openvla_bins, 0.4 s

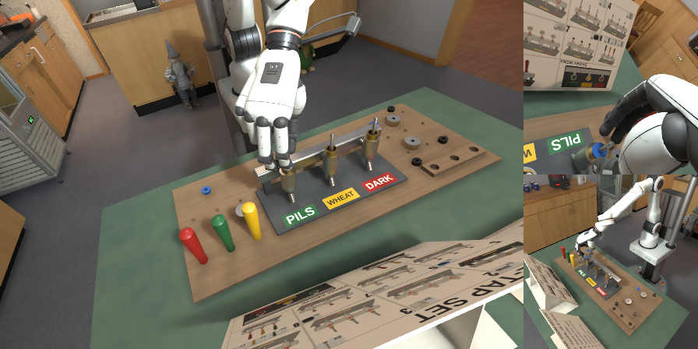R 51 -43 525, 14 70 70, -42 68 -60, 31, tips 21 40 177, 33 92 178, 9 92 178, -14 57 94, -30 55 85. Base. Camera 518, -14 -70 -70

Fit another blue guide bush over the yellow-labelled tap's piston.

95 123 135 126 118 119 58 128 128 128 128 128 128 128 128 128 128 128 128 128 128 128 128 128 128
